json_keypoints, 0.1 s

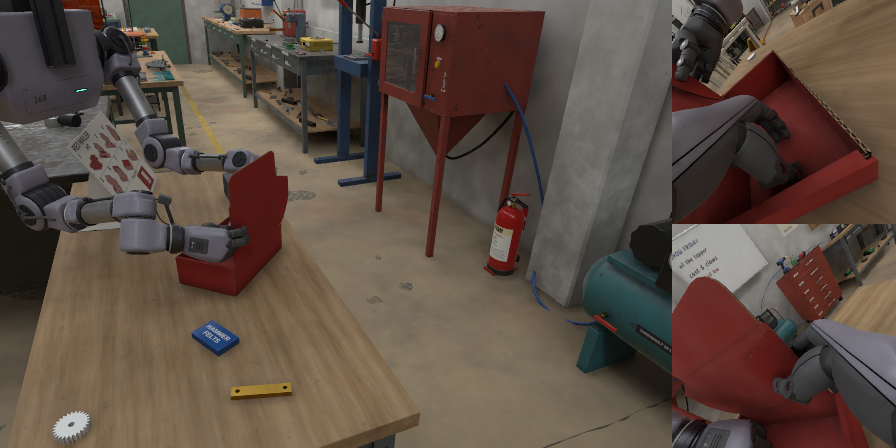R 650 -62 936, 11 96 -28, 99 -12 -3, 7, tips 14 33 123, 21 55 125, 5 56 125, -12 43 56, -28 40 52. L 559 67 797, 1 -1 -100, -7 100 -1, 39, tips 19 -19 123, 23 -72 125, 5 -75 125, -11 -40 64, -27 -37 59. Base. Camera 1231 -862 1447, -35 82 -45, 92 39 1
{"right": {"points": [637.7, -176.6, 969.2, 637.1, -60.4, 936.5, 663.9, -63.6, 935.6], "thumb": [14.2, 33.5, 123.3], "index": [21.1, 54.8, 124.5], "middle": [5.0, 56.3, 124.6], "ring": [-11.8, 43.0, 56.3], "little": [-27.7, 40.0, 51.7]}, "left": {"points": [557.8, 69.0, 916.6, 556.5, 96.9, 796.2, 560.5, 37.7, 797.1], "thumb": [18.7, -19.4, 123.1], "index": [22.8, -72.1, 124.8], "middle": [5.0, -75.5, 124.6], "ring": [-11.3, -40.1, 64.4], "little": [-27.0, -37.4, 58.7]}, "base": [0.0, 0.0, 0.000]}

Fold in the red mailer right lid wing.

{"right": {"points": [635.8, -176.7, 968.4, 634.4, -60.4, 935.5, 662.6, -63.8, 934.5], "thumb": [14.2, 32.5, 123.3], "index": [21.1, 55.7, 124.7], "middle": [5.0, 57.3, 124.6], "ring": [-11.6, 42.8, 56.6], "little": [-27.4, 39.7, 51.6]}, "left": {"points": [552.0, 70.0, 900.5, 550.7, 96.6, 779.4, 554.6, 34.9, 781.7], "thumb": [14.8, -19.1, 124.0], "index": [22.8, -75.4, 125.5], "middle": [5.0, -75.6, 124.6], "ring": [-11.5, -40.0, 63.8], "little": [-27.2, -37.8, 58.3]}}
